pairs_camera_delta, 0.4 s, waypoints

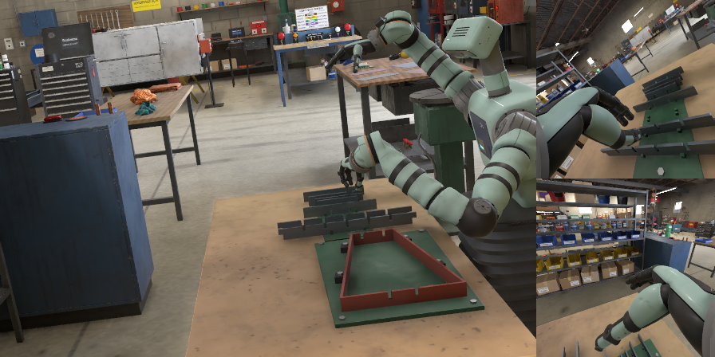R 213 -318 1951, -48 83 -28, -72 -19 67, 81, tips 13 -10 103, 18 89 104, 3 90 105. L 227 18 1805, 10 78 61, 56 46 -69, 17, tips 13 -25 105, 18 -54 105, 4 -54 105. Base. Camera 646, -13 -96 -25

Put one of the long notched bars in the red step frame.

R: position x=+0 y=+0 z=-1 rotation rx=-0.1 ry=-0.1 rz=+0.1 | L: position x=-13 y=+23 z=+43 rotation rx=-14.9 ry=+18.2 rz=+22.6 grip=+1 thumb thumb_x=+0 thumb_y=+0 thumb_z=+0 index index_x=+0 index_y=+0 index_z=+0 middle middle_x=+0 middle_y=+1 middle_z=+0 | base forward=+0 left=+0 turn_left=+0.0
